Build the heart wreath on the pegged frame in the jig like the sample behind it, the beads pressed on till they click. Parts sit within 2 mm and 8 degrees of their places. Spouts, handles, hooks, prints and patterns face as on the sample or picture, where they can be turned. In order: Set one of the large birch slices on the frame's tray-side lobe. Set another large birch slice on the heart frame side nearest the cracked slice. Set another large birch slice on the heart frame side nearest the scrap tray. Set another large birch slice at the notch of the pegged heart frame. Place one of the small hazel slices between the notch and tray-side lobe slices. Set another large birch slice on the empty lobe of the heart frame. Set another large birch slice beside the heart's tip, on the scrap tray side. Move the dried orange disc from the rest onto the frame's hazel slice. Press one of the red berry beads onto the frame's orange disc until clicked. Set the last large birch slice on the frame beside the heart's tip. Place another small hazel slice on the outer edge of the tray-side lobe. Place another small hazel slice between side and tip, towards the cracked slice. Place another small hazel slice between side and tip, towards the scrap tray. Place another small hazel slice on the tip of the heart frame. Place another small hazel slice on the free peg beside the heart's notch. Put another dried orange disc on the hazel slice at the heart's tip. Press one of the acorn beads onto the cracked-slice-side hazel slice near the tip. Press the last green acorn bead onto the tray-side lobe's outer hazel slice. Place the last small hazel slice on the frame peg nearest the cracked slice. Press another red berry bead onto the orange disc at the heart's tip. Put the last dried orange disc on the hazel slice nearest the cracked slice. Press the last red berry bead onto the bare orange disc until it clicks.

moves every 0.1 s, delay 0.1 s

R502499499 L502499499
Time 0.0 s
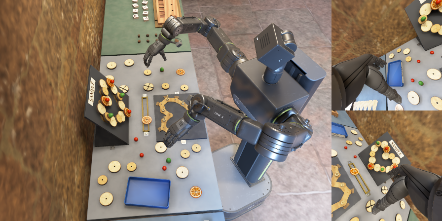C554 R489748509500600500410500456080t513490603i518589604m503590605r489590602l476588586e559737565 L512748400500600500590500544081t513510603i518411604m503410605r489410602l476412586e582681355

hold
Li501500500r500509501l500502501
R501499500 L501500500m501500500r500536496l502520506
R501499500 Li502500500m502500500r502554473l505545497
Lr502546457l506552474
Lr502523461l504535460
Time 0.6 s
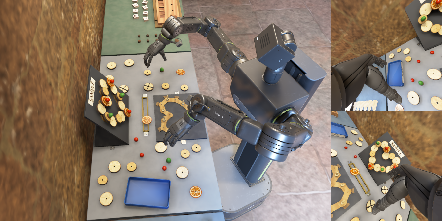C554 R489748509500600500410500456080t513490603i518589604m503590605r489590602l476588586e559737565 L511748400500600500590500544081t513510603i519411604m505410605r490456590l479444590e581681355

hold
Lr500500493l500501486
Lr500500496l501500496
Lr500499497
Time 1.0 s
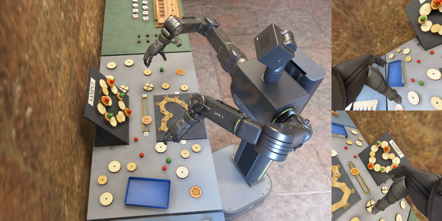C554 R489748509500600500410500456080t513490603i518589604m503590605r489590602l476588586e559737565 L511748400500600500590500544081t513511603i520411604m505410605r491467558l482468552e581681355

Ri501500500r500491501l500498501 Lr500499497
Rm501500500r500464495l502480506 Lr500500499l500500499
Ri502500500m502500500r502446473l505455497 Lr500500499
Rr502455456l506448474
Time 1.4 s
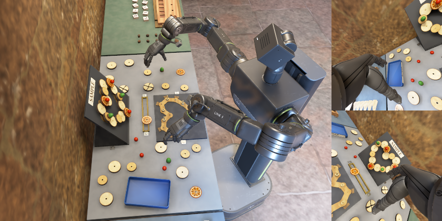C554 R489748509500600500410500456080t513490603i519589604m504590605r489556597l478568591e559737565 L511748400500600500590500544081t513511603i520411604m505410605r491467556l482468551e581681355

Rl504465460 Ll500499499
hold
Rl500499486
Rr500500498l501500498
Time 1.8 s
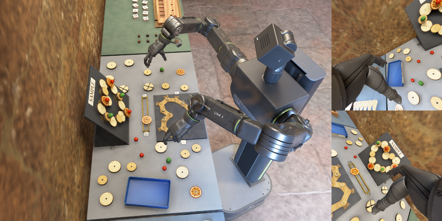C554 R489748509500600500410500456080t513489603i520589604m505590605r491533560l482532553e559737565 L511748400500600500590500544081t513511603i520411604m505410605r491466555l482467550e581681355

Rr500501497l500500498 B502497495
Rr500501497 B506488482
B512475465
B517464449
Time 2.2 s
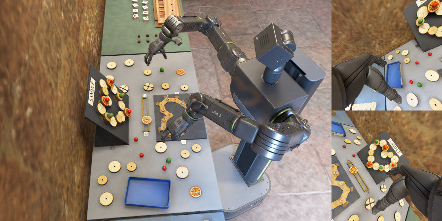C554 R489747517500600501408500461080t513489603i520589604m505590605r491534556l482532551e561737571 L506748406500600501592500539081t513511603i520411604m505410605r491466555l482467550e573682360

Rr500500499 B521455437
B522450430
B522449429
B521453433
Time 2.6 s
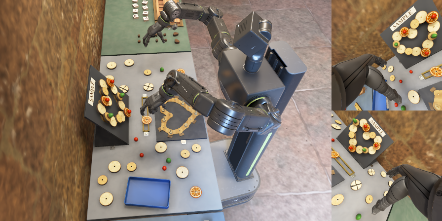C554 R486749556501600500402501479080t513489603i520589604m505590605r491534556l482532550e569737594 L482748445501600500598500521081t513511603i520411604m505410605r491466555l482467550e540681385

B518460443
B514470456
B509482474
hold
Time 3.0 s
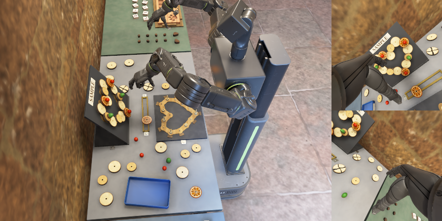C554 R490749583500600499400500492080t513489603i520589604m505590605r491534556l482532550e577737608 L472748473500600499600500508081t513511603i520411604m505410605r491466555l482467550e522681404

hold
hold
hold
hold
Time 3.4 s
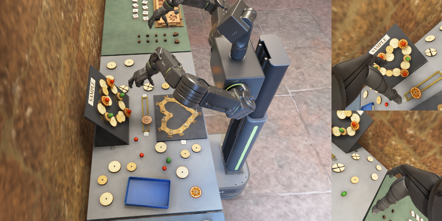C554 R491748581500600500400500492080t513489603i520589604m505590605r491534556l482532550e576737608 L473748471500600500600500508081t513511603i520411604m505410605r491466555l482467550e521681405

hold
hold
hold
hold
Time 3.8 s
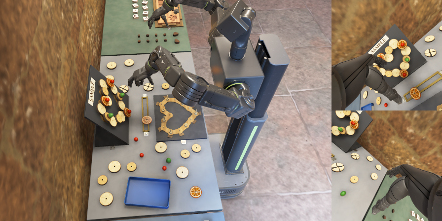C554 R490748582500600500400500492080t513489603i520589604m505590605r491534556l482532550e576737608 L472748472500600500600500508081t513511603i520411604m505410605r491466555l482467550e521681405

hold
hold
R501500500
hold
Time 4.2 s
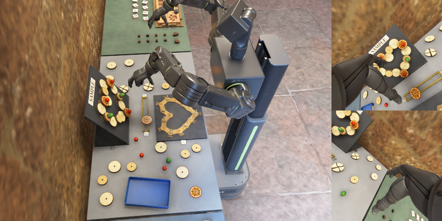C554 R490748582500600500400500492080t513489603i520589604m505590605r491534556l482532550e576737608 L472748472500600500600500508081t513511603i520411604m505410605r491466555l482467550e521681405

R502499498
R503498498
hold
hold
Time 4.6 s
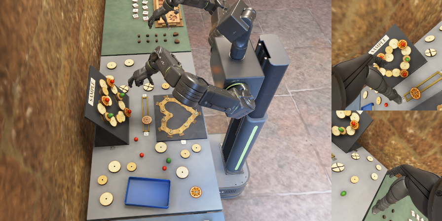C554 R491748582500600500400500492080t513489603i520589604m505590605r491534556l482532550e577737608 L472748472500600500600500508081t513511603i520411604m505410605r491466555l482467550e521681405

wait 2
R500500499
R499501498499500500500
R498503498498499500500
R496506497497499500500e497505500
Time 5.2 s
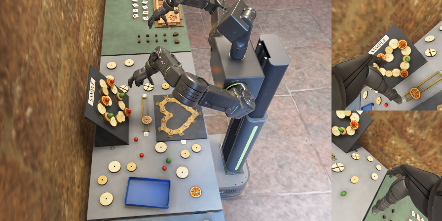C554 R490749582500600499400500492080t513489603i520589604m505590605r491534556l482532550e577737608 L472748472500600500600500508081t513511603i520411604m505410605r491466555l482467550e521681405

R494508496496499500500e495508500
R492510494495498501500e492511499
R489512493494498501500e491512499
R487515491493497501500e488514498
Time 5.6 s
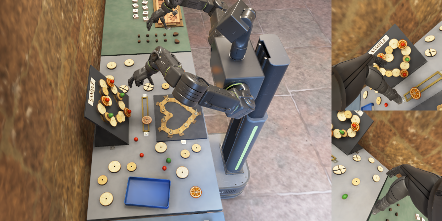C554 R487752580500600494401500490080t513489603i520589604m505590605r491534556l482532550e575740608 L472748472500600500600500508081t513511603i520411604m505410605r491466555l482467550e521682405

R485517488493496500500e488514499
R483518485492496501500e485514498
R480519483492495501500e483514498
R478520480492495501500e479515497
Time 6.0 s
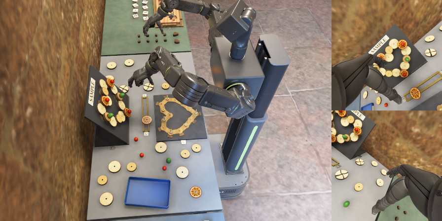C554 R482758576500599485401498485080t513489603i520589604m505590605r491534556l482532550e570744608 L472748472500600500600500508081t513511603i520411604m505410605r491466555l482467550e521681405

R477520478493494501500e476514496
R476520475494493501500e475512496
R476520473495492501500e473510495
R476520472496492501500e473508495
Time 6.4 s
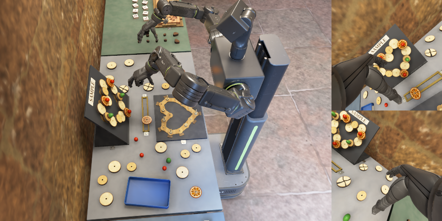C554 R474765568502597478402497478080t513489603i520589604m505590605r491534556l482532550e562748606 L472748472500600500600500508081t513511603i520411604m505410605r491466555l482467550e521681405

R476519471497492501500e473506495
R476518472498493501500e471503494
R476517473499493501500e471500494
R477517475501493501500e473496495
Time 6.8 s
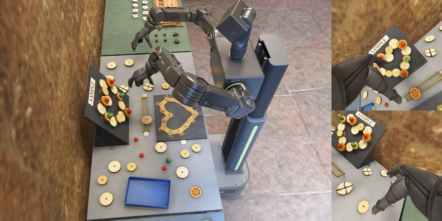C554 R465772559504597475405496470080t513489603i520589604m505590605r491534556l482532550e553749605 L472748472500600500600500508081t513511603i520411604m505410605r491466555l482467550e521681405

R479516478502493502500e474493495
R481515481504494502500e477490496
R482514486505494502500e478488496
R483513490506495502500e480487496
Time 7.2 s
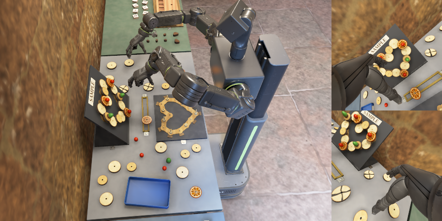C554 R458777553504598479407496462080t513489603i520589604m505590605r491534556l482532550e544747603 L472748472500600500600500508081t513511603i520411604m505410605r491466555l482467550e521681405

R484512495506496502500e481485496
R486511499507497502500e485485497
R488510503507498502500e488484498
R490508506508499502500e489484498
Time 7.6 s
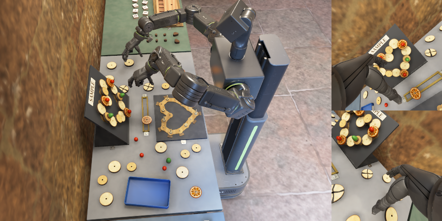C554 R453781552503599487409497458080t513489603i520589604m505590605r491534556l482532550e539741602 L472748472500600500600500508081t513511603i520411604m505410605r491466555l482467550e521681405

R491507509507500502500e490484498
R492506511507500501500e494487499
R494505511506500501500e495489499
R495503511506500501500e496491499
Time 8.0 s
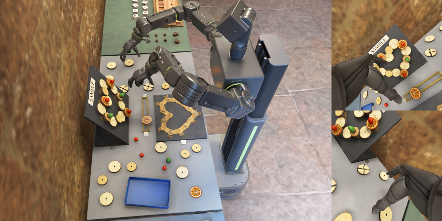C554 R450784556502600494409499458080t513489603i520589604m505590605r491534556l482532550e537737602 L472748472500600500600500508081t513511603i520411604m505410605r491466555l482467550e521681405

R496502509505500501500e496491499
R497501508504500501500e496492499
R498501506503500501500
hold
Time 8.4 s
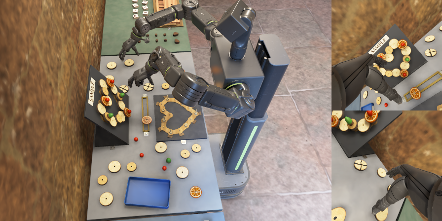C554 R448785559501600499409500458080t513489603i520589604m505590605r491534556l482532550e536734602 L472748472500600500600500508081t513511603i520411604m505410605r491466555l482467550e521681405

hold
hold
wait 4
R500500505t500505501i500493501m500495500 L501502494t500495501i500507501m500505500
R498502513 L500506487
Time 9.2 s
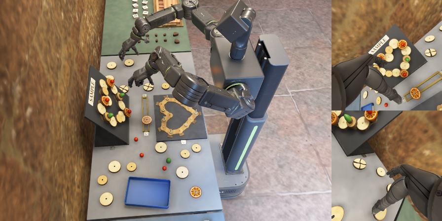C554 R448785560500600500409500458080t513490603i520587605m505589605r491534556l482532550e536734602 L472748472500600500600500508081t513510603i520412605m505411605r491466555l482467550e521682405

R494507527t500504501m500495500 L498512474t500496501m500505500
R490514539t500503501i500499500m500499500 L496518461t500495501m500501500
R489527543501501500500t500510502i500497501m500497501r500500499l501500499 L492524449t500486502i500505501m500506500r500500499l500500499e507517461
R490540540t500502500i501500500m500498500r500499500 L489528441t500497500i500501500m500501500r500499500l500500501e510520457
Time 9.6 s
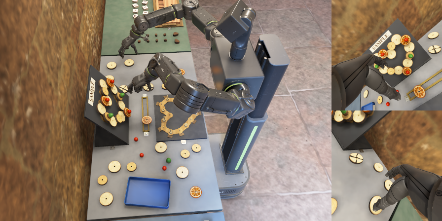C554 R445789571500600499409500458074t513496605i520582605m505584605r491534555l482532550e536735602 L471753461500600500600500508072t513502605i520419605m505416605r491466555l482467550e523685396

R493551530t500506501i500497501m500496500r500500499 L484531437t500491501i500505501m500505500r500500499l500500499e511524457
R496554519t500512501i500493501m500493500r500500498l500500498 L481532437t500506499i500497500m500499500r500500501l500500501e510533455
R499545510t500497499i500501500m500500499r500500501l500500501 L478533438e509539457
R500532504i500503499m500502500r500500501l500500501 L475533439e508544460
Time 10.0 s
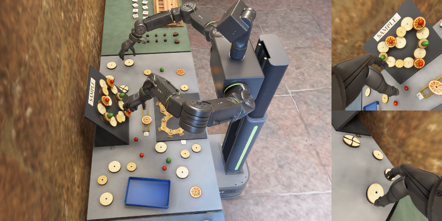C554 R443806579501600500409501458059t513506606i520577607m505579605r492534554l482532549e533740600 L464764441500600500600500508069t513501605i520419606m505418605r492466555l482467550e526695381

R501517501t500491498 L472533440i500499499e508543467
L469533441
R501501499 L467532443e504537481
L466533444e502534486
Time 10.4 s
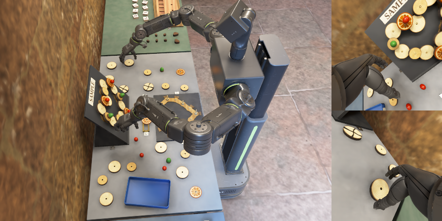C554 R443810579500600500409500458072t513497604i520582605m505582605r492534556l482532550e533742599 L454775422501600500600499508073t513503605i520418605m505418605r492466556l482467550e529708371

L467535446
L468540449
L473548457
L479555466
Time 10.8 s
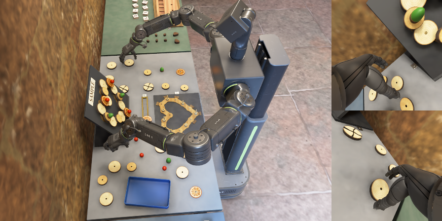C554 R443810579500600500409501458073t513497604i520582605m505582605r492534556l482532550e533742599 L444788405501600500600499508073t513503605i520418605m505418605r492466556l482467550e528718369

L486558478e486529509
L491555487e486530510
L496544495e490527507
L499530499e495524505
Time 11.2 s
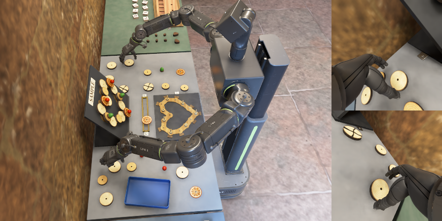C554 R442810579500600500409501458073t513497604i520582605m505582605r492534556l482532550e533742599 L440806399501600500600499508073t513503605i520418605m505418605r492466556l482467550e524728372

L500516500
hold
hold
L501500500
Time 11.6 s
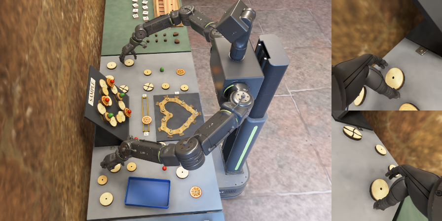C554 R443810579500600500409500458073t513497604i520582605m505582605r492534556l482532550e533742599 L439810399500600500600500508073t513503605i520418605m505418605r492466556l482467550e524731372

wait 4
L502499499
hold
hold
hold
L501499500
hold
hold
L501506501t500496500i500506500m500505500
L501513501
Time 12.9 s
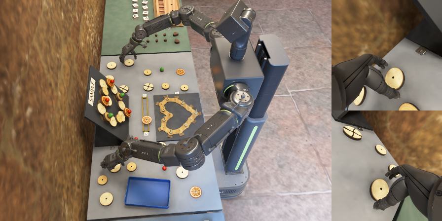C554 R443810579500600500409501458073t513497604i520582605m505582605r492534556l482532550e533742599 L440811399500600500600500508071t513503605i520419605m505418605r492466556l482467550e524731372

L501515501i500506500m500505500
L501512501t500497500i500506500m500505500
Lt500497500i500506500m500505500
Lt500497500i500506500m500505500
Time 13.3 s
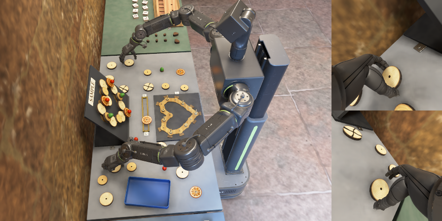C554 R442810579500600500409501458073t513497604i520582605m505582605r492534556l482532550e533742599 L440815399500600500600500508059t513498605i520427605m505425605r492466556l482467550e523734373

Lt500499500i500502500m500505500
Lt500502500m500505500
Lt500501500m500505500
L501499499t500494500i500503500m500501499r500500499l501500499
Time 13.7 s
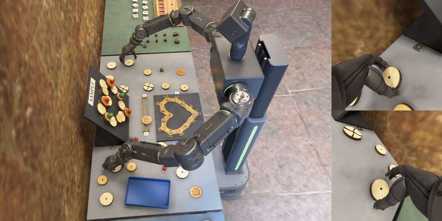C554 R443810579500600500409501458073t513497604i520582605m505582605r492534556l482532550e533742599 L440815399500600500600500508058t513500605i520429605m505430605r492466556l482467550e523734373

L501494499t500486500i500506500m500502499r500500498l501500498
L503487501t500481500i500508500m500505499r500500497
L511474509t501484500i499508500l501500498
Re499501499 L523465520501499501500i499510499m500508499r500500498l500500498e512481488
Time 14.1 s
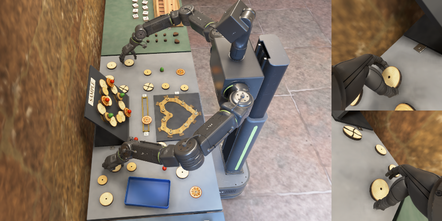C554 R442810579500600500409501458073t513497604i520582605m505582605r492534556l482532550e533742599 L440812400500600500600500508055t512496605i520429605m505429605r492466553l482467548e524732372

L536469532501498500500r500500498
L545480541501497500500r500500498l500500498
L551492546500497500500t501484499r500500498
L553497548500496500500
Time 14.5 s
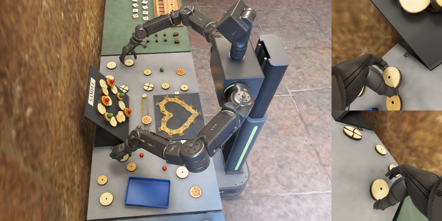C554 R443810580500600500409501458073t513497604i520582605m505582605r492534556l482532550e533742599 L453804411499600500599501511055t513497605i520430605m505430605r492467551l482467546e528729368

L554499549500495500500i499508500r500500498l500499498e495504504
L554499549501494499500e490504509
L554500549501494499500e484505515
L554500549500494499500i499509499r500499498l500499498e480507518
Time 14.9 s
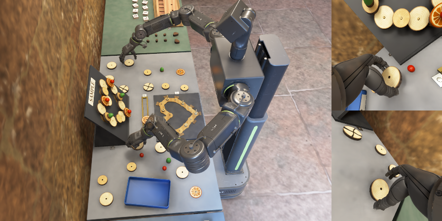C554 R443810579500600500409501458073t513497604i520582605m505582605r492534556l482532550e533742599 L470804427499600500599501517055t513497605i520429605m505430605r492467549l482466544e527730369

L554500549500494500500e473503526
L554500550500495499500e464492539
L554502551501496499500e454469561
L552504548500496499500e451455578
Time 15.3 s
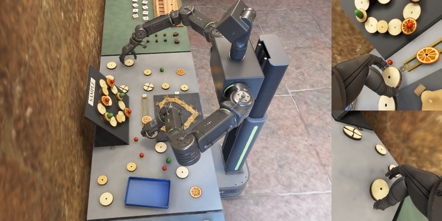C554 R442810579500600500409500458073t513497604i520582605m505582605r492534556l482532550e532741599 L487804444499600501597500523055t513497604i520430605m505430605r492466548l482465543e516728380

L542507535r500499499e461459576
L529509522e476476559
L516507510e488488534
hold
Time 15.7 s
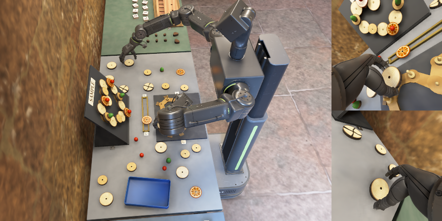C554 R443811580500600500409501458073t513497604i520582605m505582605r492534556l482532550e533742599 L498806454499600500597501525055t513497604i520430605m505430605r492465547l482465543e506718401

hold
hold
hold
hold
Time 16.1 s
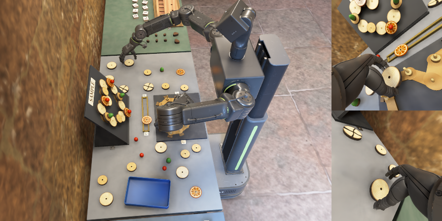C554 R443810579500600500409501458073t513497604i520582605m505582605r492534556l482532550e532742599 L499807454500600500597500525055t513497604i520430605m505430605r492465547l482465543e505718402

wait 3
L500501499
L499503499e499497505
L498504499e499496508
L499505500e498495512
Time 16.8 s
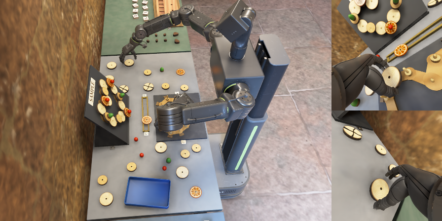C554 R443810580500600500409501458073t513497604i520582605m505582605r492534556l482532550e533742599 L498807454500600500597500525055t513497604i520430605m505430605r492465547l482465543e505717403

L500505499e498496509
L500505499
L500505499
L501506499
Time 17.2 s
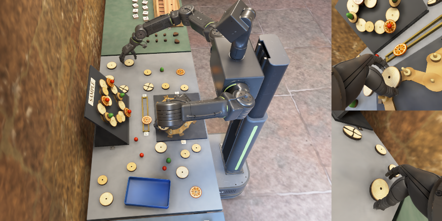C554 R443810580500600500409500458073t513497604i520582605m505582605r492534556l482532550e533742599 L498809454500600500597500525055t513497604i520430605m505430605r492465547l482465543e504716406

L501499499
hold
hold
hold
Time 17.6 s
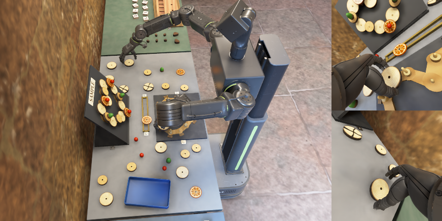C554 R442811580500600500409501458073t513497604i520582605m505582605r492534556l482532550e532742599 L498809454500600500597500525055t513497604i520430605m505430605r492465547l482465543e505716406

hold
hold
L501498499
L501497499
L501496499
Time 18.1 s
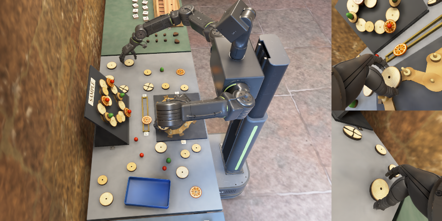C554 R443810580500600500409500458073t513497604i520582605m505582605r492534556l482532550e533742599 L498809454500600500597500525055t513497604i520430605m505430605r492465547l482465543e505716405

L501496499
hold
hold
hold
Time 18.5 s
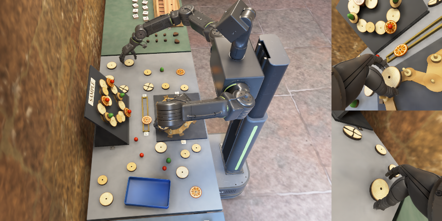C554 R443810580500600500409501458073t513497604i520582605m505582605r492534556l482532550e533742599 L498808454500600500597500525055t513497604i520430605m505430605r492465547l482465543e505715405

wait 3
L501500499
L500501499
L500502499
L500503499
L501504499
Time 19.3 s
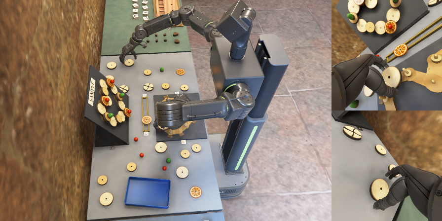C554 R443810580500600500409501458073t513497604i520582605m505582605r492534556l482532550e533742599 L497808454500600500597500525055t513497604i520430605m505430605r492465547l482465543e505716405

L501504499
L501504499
L501504499
L501504499
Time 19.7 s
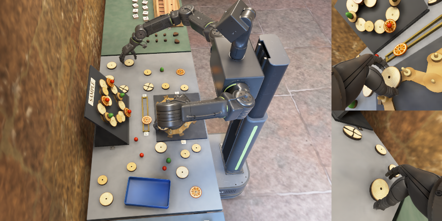C554 R443810580500600500409501458073t513497604i520582605m505582605r492534556l482532550e533742599 L497810454500600500597500525055t513497604i520430605m505430605r492465547l482465543e504717405

L501504499
L501504500
L501504500
L501503500
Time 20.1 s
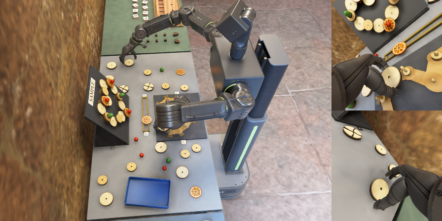C554 R443810580500600500409501458073t513497604i520582605m505582605r492534556l482532550e533742599 L497811454500600500597500525055t513497604i520430605m505430605r492465547l482465543e504718406

L501502499
hold
hold
R501506499t500504500i500497500m500498500 L501500499t500488500i499506500m500505500r500499500
R500512499t500506500i500495500m500495500 L501499499t500496500i500502500m500502500
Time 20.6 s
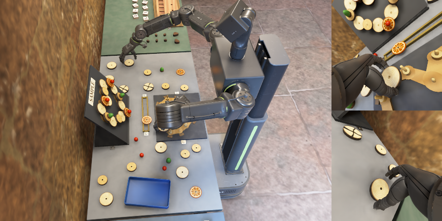C554 R443810580500600500409500458073t513497604i520582605m505582605r492534556l482532550e532742599 L497812454500600500597500525055t513497604i520430605m505430605r492465547l482465543e504719406

R500514499t500506500i500495500 Lt500501500i500499500m500499500r500501500
R501511500t500506500i500495500m500495500 Lt500501500i500499500r500501500
R501505500t500506500i500495500m500495500 Lt500502500i500498500m500498500
Rt500506500i500495500m500495500 L501498499t500502500i500498500m500497500
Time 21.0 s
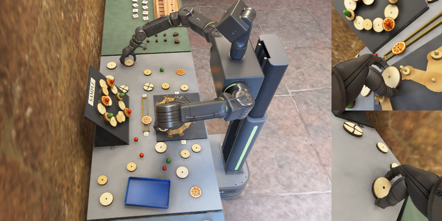C554 R442815580500600500409501458060t513504604i520576605m505577605r492534556l482532550e532744598 L497811454500600500597500525058t513499604i520428605m505429605r492465547l482465543e504719405

Rt500501500i500499500m500495500 L501492499t500505500i500493500m500493500r500500501l500500501
Rt500503500i500499500m500499500 L499486497t500506500i500490500m500490500r500500503e503485497
Rt500509500i500496500m500497499r500500499l500501499 L492482487t500503500i500492500r499499504l500502504
Rt501516499i499493500m500495499r500500497l501500498 L484482473r500501505l500501503
